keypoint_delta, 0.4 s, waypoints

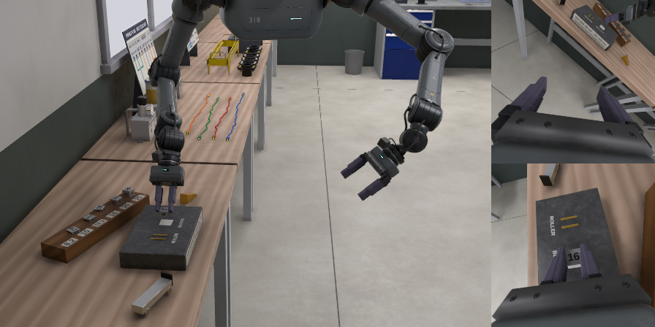R -239 771 1592, -6 77 -64, -100 0 9, 27. L 314 703 1605, -79 60 -13, -35 -27 90, 94. Base. Camera 871, 0 37 93, 100 0 0

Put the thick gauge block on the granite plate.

R501506501474501503527501499 L500500500 B500500500
